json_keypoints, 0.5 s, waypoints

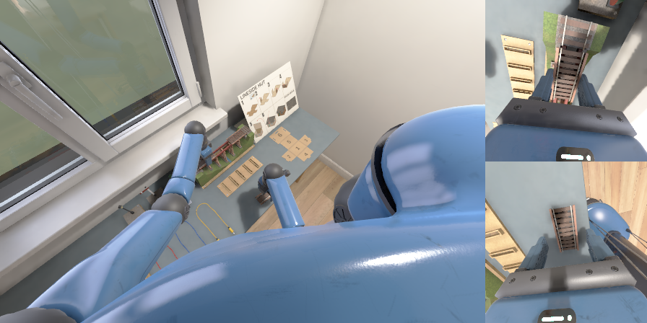R 339 -246 51, 0 0 -100, -95 -32 0, 74. L 579 -17 133, 0 0 -100, 92 40 0, 47. Base. Camera 92 -24 919, 45 -18 -87, -36 -93 0
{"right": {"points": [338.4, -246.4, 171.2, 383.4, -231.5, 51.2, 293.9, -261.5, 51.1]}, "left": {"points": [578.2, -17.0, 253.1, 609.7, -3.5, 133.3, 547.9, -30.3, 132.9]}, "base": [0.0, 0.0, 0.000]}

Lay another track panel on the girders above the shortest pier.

{"right": {"points": [338.4, -246.6, 170.5, 383.2, -231.5, 50.6, 293.9, -261.9, 50.5]}, "left": {"points": [577.0, -14.4, 249.1, 603.9, -2.9, 129.3, 551.4, -25.7, 128.9]}, "base": [0.1, -0.3, 0.000]}
